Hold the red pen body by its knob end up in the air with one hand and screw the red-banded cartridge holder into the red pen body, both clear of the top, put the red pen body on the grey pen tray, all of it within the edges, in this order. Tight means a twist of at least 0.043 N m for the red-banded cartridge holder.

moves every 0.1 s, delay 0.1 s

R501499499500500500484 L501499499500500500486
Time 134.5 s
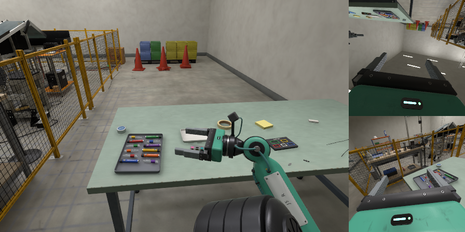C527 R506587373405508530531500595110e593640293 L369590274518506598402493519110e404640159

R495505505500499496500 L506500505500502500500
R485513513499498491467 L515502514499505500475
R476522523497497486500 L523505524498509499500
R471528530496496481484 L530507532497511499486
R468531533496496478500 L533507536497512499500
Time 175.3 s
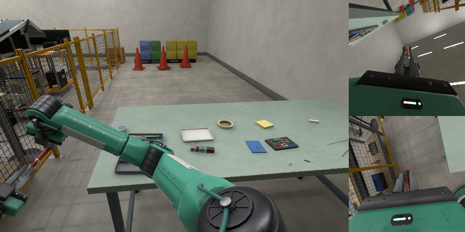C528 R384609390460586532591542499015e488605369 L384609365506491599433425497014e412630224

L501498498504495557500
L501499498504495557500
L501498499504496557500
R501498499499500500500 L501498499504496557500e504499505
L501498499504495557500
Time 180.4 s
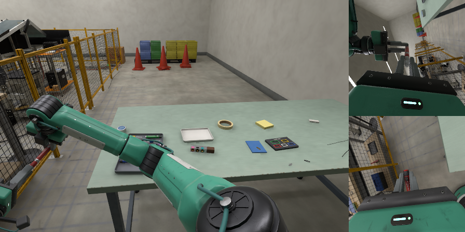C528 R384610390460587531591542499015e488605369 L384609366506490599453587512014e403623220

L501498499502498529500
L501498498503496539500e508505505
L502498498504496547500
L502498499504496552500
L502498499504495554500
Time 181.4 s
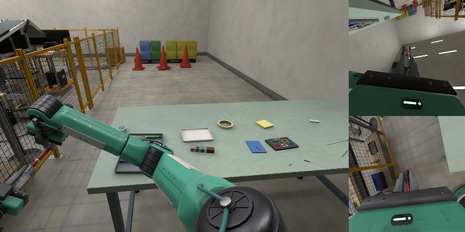C528 R384610390460587530591542499015e488605369 L384609366506490599422438499014e412630224

L502498499504495555500
L502498499504495556500
L501498499504496555500e504500505
L501498499504496555500
R500498498 L501498498504495556500
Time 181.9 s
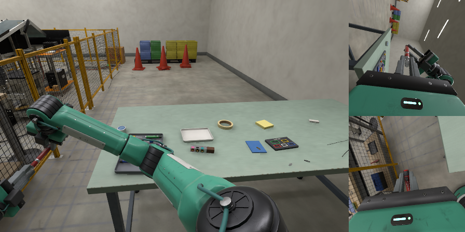C528 R384609390460587531591542499015e488605369 L384609366507490599514402489014e415631226

L502498498504495556500
L502498499504495555500
L501498499504495555500
L501498499504496552500
L501498499503496545500
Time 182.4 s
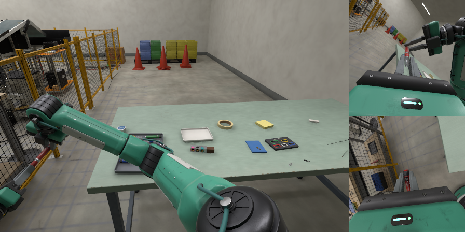C528 R384609390460586531591542500015e488605369 L384608366506490599593464491014e418632227

L502498498503497537500
L502498498503498530500e500497502
L501498499502498524500
L501498499501499519500
L502498499501499514500
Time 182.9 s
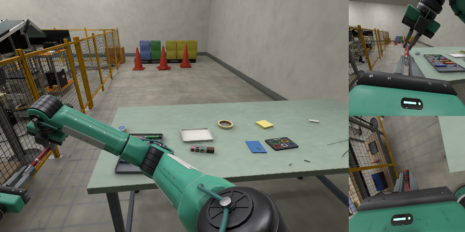C528 R384610390460586530591542499015e488605369 L384609366506490599597522496014e418632227

L502498499501499509500
L502498499501500505500
hold
hold
L501497498500500500516
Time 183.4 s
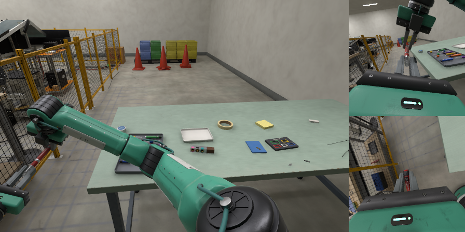C528 R384610390460587530591542499015e488605369 L384609366506490599594533497014e418633228

hold
L501498498
hold
L500499496500500500520
L500500483
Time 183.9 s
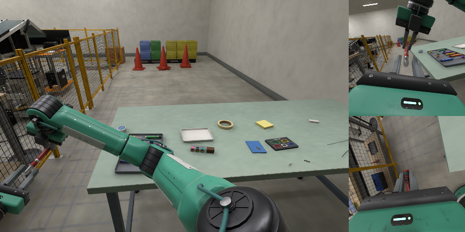C528 R384610390460587530591542499015e488605369 L384609366506490599594533497040e418633227

R502499499501499500500 L499501470
R510503500502493498500 L498502466
R520508503503485496500 L499501470
R530512508503478495500 L500501476
R535515509504474493500 L500500482
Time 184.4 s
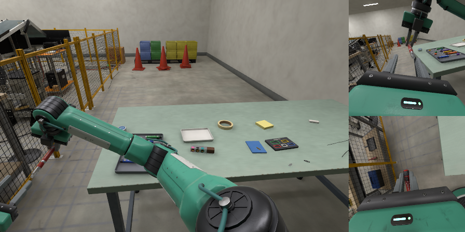C528 R390612392459587527591538515015e498606372 L383610352506490599594533498050e416640214

R538517509504472492500 L500500490
R538517508505471492500
R539516509505471492500
R539517509505471492500
R539516509504471492500e533495504 L501498498
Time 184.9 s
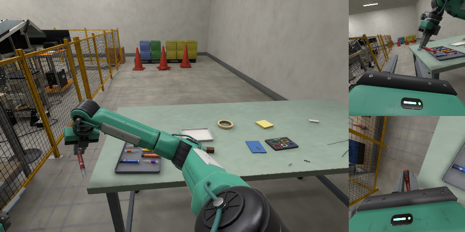C528 R410622397461591514574522563015e521603378 L383611349506490599594533497050e415641211

R539516509504472492500
R539517509505472492500
R539516509505472492500
R536515508505474492500
R532513507504477493500
